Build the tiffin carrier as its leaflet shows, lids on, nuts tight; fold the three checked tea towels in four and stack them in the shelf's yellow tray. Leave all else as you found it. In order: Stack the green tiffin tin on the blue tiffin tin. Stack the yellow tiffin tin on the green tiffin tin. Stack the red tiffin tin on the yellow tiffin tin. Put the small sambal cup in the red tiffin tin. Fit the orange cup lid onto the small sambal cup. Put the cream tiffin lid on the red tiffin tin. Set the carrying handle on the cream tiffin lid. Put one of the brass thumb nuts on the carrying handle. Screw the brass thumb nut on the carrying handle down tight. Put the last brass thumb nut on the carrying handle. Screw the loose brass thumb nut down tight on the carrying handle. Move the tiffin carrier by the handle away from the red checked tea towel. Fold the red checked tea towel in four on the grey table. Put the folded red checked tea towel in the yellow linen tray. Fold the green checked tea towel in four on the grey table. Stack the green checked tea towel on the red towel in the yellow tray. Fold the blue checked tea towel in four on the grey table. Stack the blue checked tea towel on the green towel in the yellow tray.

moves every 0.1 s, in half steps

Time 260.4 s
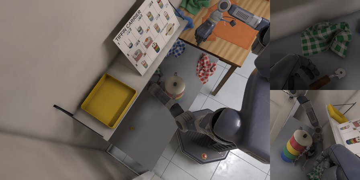C569 R564778425490599491425486435025t515520624i515574625m506544574r490540566l478539560e653750416 L494855386545588516578470445032t515475624i524429625m506429624r490460565l479461559e531773302

L500498497500500500500
Lr500500501l500500501
hold
Lt500495500i500505500m500505500
Lt500494500i500506500
Lt500494500i500506500m500506500
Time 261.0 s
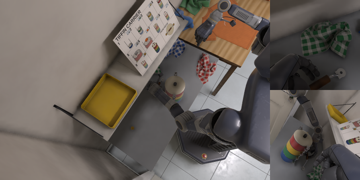C569 R564778425490599491425486435025t515520624i515574625m506544574r490540566l478539560e653750416 L493855386545588516578470445029t515475625i524431626m506432626r490460566l479461560e531773302

Lt500495500i500506500m500506500
Lt500495500i500506500m500506500
Lt500495500i500507500m500506500
Lt500495500i500507500m500506500
Lt500498499i500502499m500501499
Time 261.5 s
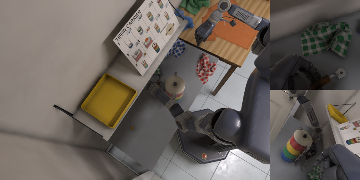C569 R564778425490599491425486435025t515520624i515574625m506544574r490540566l478539560e653750416 L493855386545588516578470445015t515470625i524439626m506440626r490460566l479461560e531773302

Lt501490497i499505498m500503498r500500498l500500498
Lt502482493i498508496m500506496r500500497l501500497
Lt502478492i498511496m500509496
Lr500500497l501499497
Li498512496m499510496r500500497
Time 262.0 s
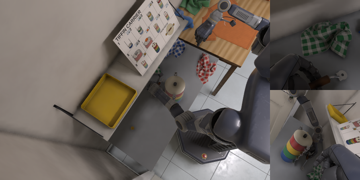C569 R564778425490599491425486435025t515520624i515574625m506544574r490540566l478539560e653750416 L493855386545588516578470445012t515467624i524439625m507440625r490460563l479461557e531773302

Ll500500498
Lr500500497l500500498
hold
Lt503480493r500500497l500499498
L502496496
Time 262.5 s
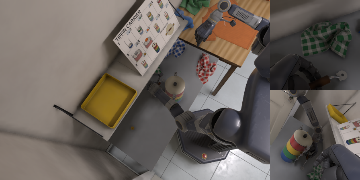C569 R564778425490599491425486435025t515520624i515574625m506544574r490540566l478539560e653750416 L493855386545588516578470445012t514467624i523439625m506441625r491460560l479460554e531773302

L499488490r500499498l500499498
L497480481499498501500
L486484464
L475494445500498500500t504480493r499499499l500499499e502508466
L464498430
